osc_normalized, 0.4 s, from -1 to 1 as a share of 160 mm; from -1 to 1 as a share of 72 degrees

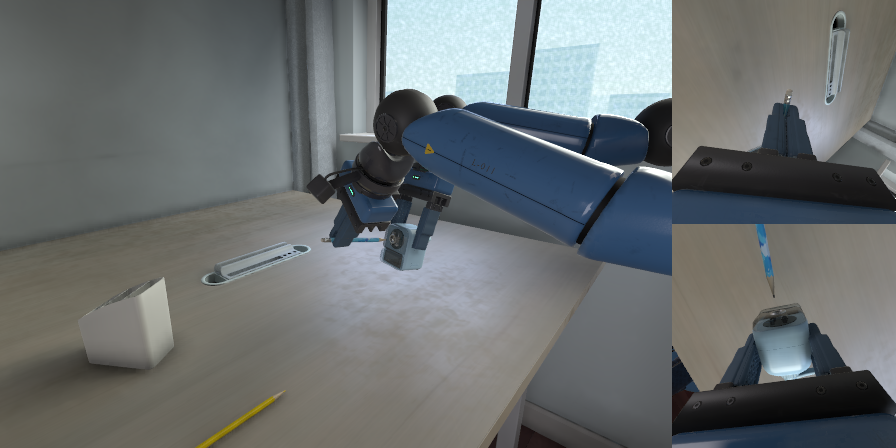R 572 53 127, 10 32 -94, 98 -21 3, 56. L 595 200 160, 60 -11 -80, 75 -27 60, 5. Camera 195 600 355, 69 -66 -29, -70 -72 -1

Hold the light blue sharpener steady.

[-0.001, 0.000, 0.000, 0.000, 0.000, 0.000, 0.01, -0.024, -0.099, -0.021, 0.000, 0.000, 0.007, 1.00]
